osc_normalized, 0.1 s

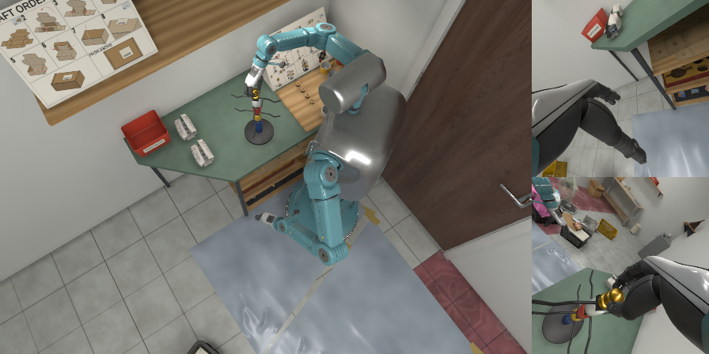R 473 -68 1168, 0 0 -100, 28 96 0, 24, tips 16 27 124, 24 66 125, 7 67 126. L 189 360 800, 0 0 -100, -100 0 0, 96, tips 15 12 123, 21 -106 124, 4 -106 125. Base. Camera -52 740 2586, 19 -31 -93, -89 -46 -3

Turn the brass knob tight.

[0.000, 0.000, 0.000, -0.007, 0.003, -0.302, 0.81, 0.000, 0.000, 0.000, 0.000, 0.000, 0.000, 0.000, 0.000, 0.000, 0.000, 0.000, 0.000, 0.000, 0.000, 0.000, -1.00, 0.000, 0.000, 0.000, 0.000, 0.000, 0.000, 0.000, 0.000, 0.000, 0.000, 0.000, 0.000]
